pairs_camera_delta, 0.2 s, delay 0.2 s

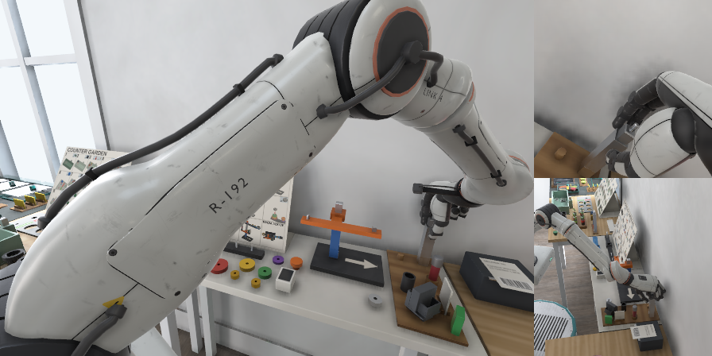R 474 140 687, 10 84 54, 35 -53 77, 34, tips 22 39 176, 33 94 178, 9 94 178, -14 57 94, -31 56 85. Camera 481, 1 -95 -31

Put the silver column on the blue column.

position x=+0 y=+0 z=+0 grip=-13 thumb thumb_x=+0 thumb_y=+5 thumb_z=+0 index index_x=+0 index_y=-9 index_z=+0 middle middle_x=+0 middle_y=-8 middle_z=+0 ring ring_x=+0 ring_y=+0 ring_z=+0 little little_x=+0 little_y=+0 little_z=+0
